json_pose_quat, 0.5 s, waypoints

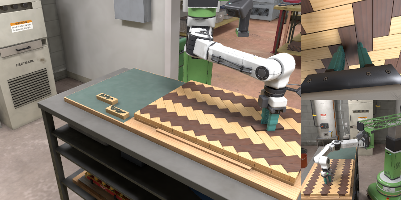R 905 252 69, 0 0 -100, 97 26 0, 34. Base. Camera 1833 -21 618, -88 -15 -45, -16 99 -2
{"arm": {"position": [0.905, 0.252, 0.069], "rotation": [0.000, -0.608, -0.794, -0.002], "gripper": 0.034}, "base": [0.000, 0.000, 0.000]}

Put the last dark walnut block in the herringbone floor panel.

{"arm": {"position": [0.905, 0.252, 0.068], "gripper": 0.046}}
